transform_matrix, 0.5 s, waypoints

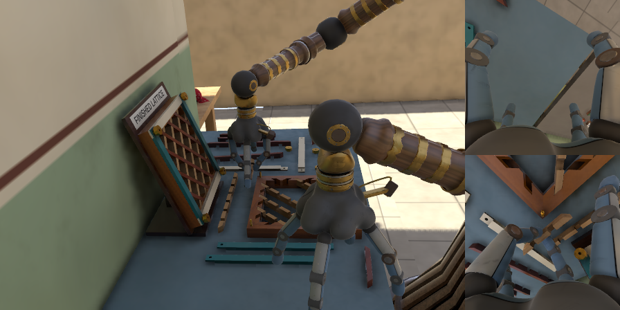R 703 -91 55, 0 0 -100, 100 1 0, 6, tips 0 -13 178, 127 0 172, 0 13 178, -130 0 170. L 479 562 169, 0 0 -100, -94 34 0, 195, tips 0 110 179, 110 0 179, 0 -110 179, -110 0 179. Base. Camera 527 1216 713, 16 -89 -42, -99 -14 -9
right matrix: -0.011 1.000 -0.001 0.703 1.000 0.011 -0.004 -0.091 -0.004 -0.001 -1.000 0.055; gripper: 0.006; thumb: 0.000 -0.013 0.178; index: 0.127 0.000 0.172; middle: 0.000 0.013 0.178; ring: -0.130 0.000 0.170
left matrix: -0.339 -0.941 -0.002 0.479 -0.941 0.339 0.002 0.562 -0.001 0.003 -1.000 0.169; gripper: 0.195; thumb: 0.000 0.110 0.179; index: 0.110 0.000 0.179; middle: 0.000 -0.110 0.179; ring: -0.110 0.000 0.179
base: 0.000 0.000 0.000

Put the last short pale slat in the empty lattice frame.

right matrix: -0.232 0.973 -0.006 0.631 0.973 0.232 0.002 -0.077 0.004 -0.005 -1.000 0.091; gripper: 0.000; thumb: 0.000 0.000 0.170; index: 0.129 0.000 0.171; middle: 0.000 -0.007 0.166; ring: -0.129 0.000 0.171
left matrix: -0.339 -0.941 -0.002 0.479 -0.941 0.339 0.003 0.562 -0.002 0.002 -1.000 0.170
